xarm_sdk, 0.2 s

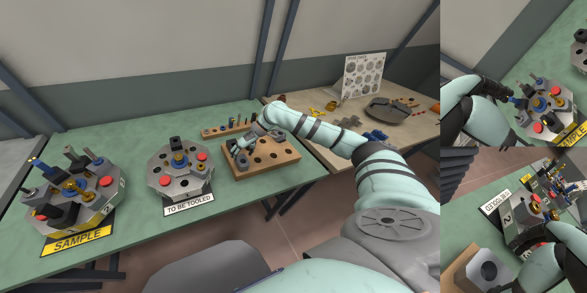R 428 -247 966, 0 1 -100, 1 100 1, 56, tips 13 5 105, 20 73 105, 5 74 105. L 270 328 1275, 0 0 -100, -100 0 0, 81, tips 13 10 103, 18 -89 104, 3 -90 105. Base. Head -19 44. Camera 103 -28 1433, 63 -23 -74, -33 -95 2
right.set_servo_cartesian([427.9, -246.9, 965.8, 179.7, -0.2, 179.5])
right.set_gripper_position(593)
right.move_thumb(12.7, 5.0, 104.7)
right.move_index(19.5, 73.5, 105.4)
right.move_middle(5.3, 74.2, 105.3)
left.set_servo_cartesian([270.4, 328.4, 1275.2, 179.8, 0.0, -90.0])
left.set_gripper_position(850)
left.move_thumb(12.7, 10.3, 103.3)
left.move_index(17.8, -89.0, 104.3)
left.move_middle(3.4, -89.5, 105.3)
base.move(0.0, 0.0, 0.0)
head.move(-19.0, 44.0)

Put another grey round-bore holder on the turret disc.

right.set_servo_cartesian([427.3, -251.0, 960.9, 180.1, -0.3, 179.9])
right.move_thumb(12.7, 4.8, 104.7)
right.move_index(19.5, 73.7, 105.4)
right.move_middle(5.3, 74.6, 105.3)
left.set_servo_cartesian([270.1, 328.9, 1275.2, 179.9, 0.0, -90.0])
